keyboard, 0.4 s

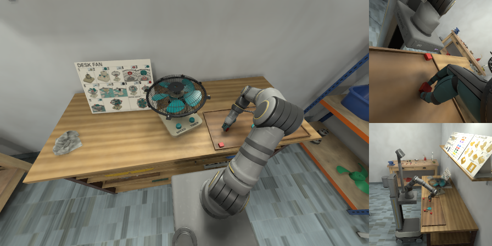R 242 581 406, 0 100 0, -78 0 -62, 9, tips 13 24 105, 13 55 105, 5 37 62. Base. Head -9 53. Camera 606, 0 79 61, 100 0 0

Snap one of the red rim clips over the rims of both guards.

> x9 thumb 1 5 -1 index 1 -4 -1 middle 0 0 -4
